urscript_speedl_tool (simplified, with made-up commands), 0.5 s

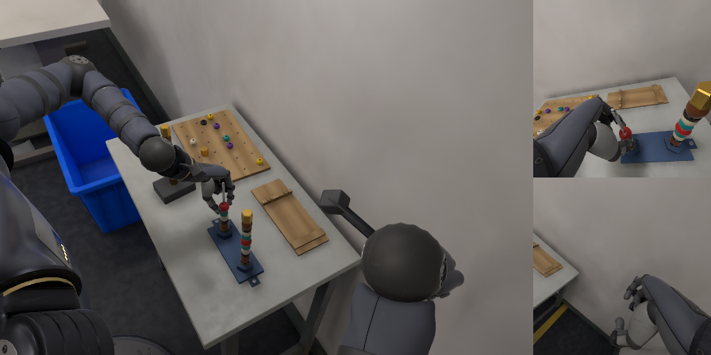R 216 510 266, 0 100 0, 78 0 62, 21, tips 16 22 106, 17 73 107, 6 44 74, -10 40 66, -22 39 59. L -58 765 604, 26 93 -27, -67 -3 -75, 11, tips 15 -28 124, 15 -64 125, 7 -45 63, -11 -43 56, -22 -42 51. Base. Camera 895, 5 74 67, 100 -6 0

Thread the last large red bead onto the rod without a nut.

right: speedl(in_tool([0.000, 0.000, 0.000, 0.00, 0.00, 0.00]), a=5)
right: rq_move(199)
right: set_thumb([0.000, 0.000, 0.000])
right: set_index([0.000, 0.000, 0.000])
right: set_middle([0.000, 0.000, 0.000])
right: set_ring([0.000, 0.000, 0.000])
right: set_little([0.000, 0.000, 0.000])
left: speedl(in_tool([-0.003, 0.000, 0.006, 0.00, 0.00, 0.00]), a=5)
left: rq_move(220)
left: set_thumb([-0.002, 0.020, 0.004])
left: set_index([-0.002, -0.020, 0.003])
left: set_middle([0.000, 0.000, 0.000])
left: set_ring([0.000, 0.000, 0.000])
left: set_little([0.000, 0.000, 0.000])
set_base([0.000, 0.000, 0.000])
